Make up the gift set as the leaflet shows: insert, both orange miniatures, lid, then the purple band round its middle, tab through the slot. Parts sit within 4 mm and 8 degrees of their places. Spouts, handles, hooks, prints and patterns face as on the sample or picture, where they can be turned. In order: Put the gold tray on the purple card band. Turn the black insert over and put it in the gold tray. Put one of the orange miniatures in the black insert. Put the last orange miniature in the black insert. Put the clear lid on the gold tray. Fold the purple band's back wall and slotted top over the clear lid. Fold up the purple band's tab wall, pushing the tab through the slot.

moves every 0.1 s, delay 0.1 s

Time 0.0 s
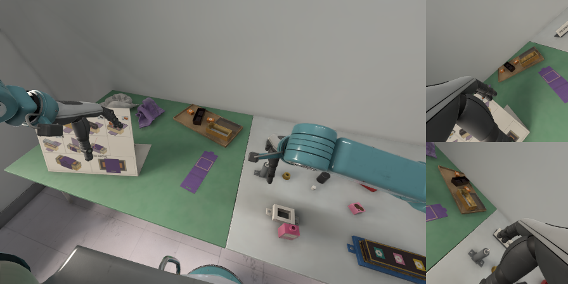C548 R545603318500600500522500597096t515488623i521606624m504606625e607567268 L430580321500600500477500403096t515512623i521394624m504394625e376572261

hold
B501504503
B503513510
B505526519
B506538527
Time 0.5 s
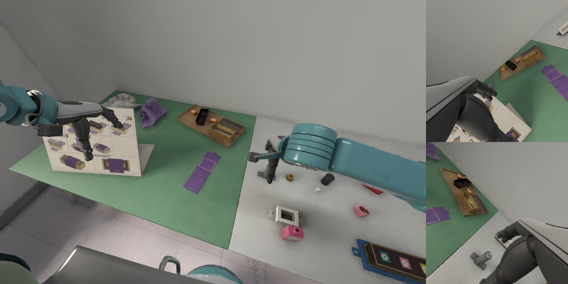C548 R545603318500600500522500597096t515488623i521606624m504606625e608567267 L430580321499600500477500403096t515512623i521394624m504394625e377572261

B508548534
B509555540
B510560543
B510561544
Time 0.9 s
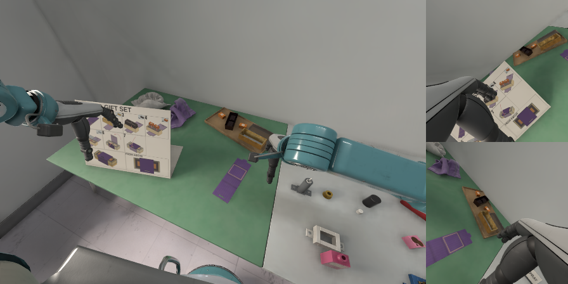C548 R545603318500600500522500597096t515488623i521606624m504606625e611567264 L430580321500600500477500403096t515512623i521394624m504394625e380571261

B510559543
B509554539
B507546534
B506536527
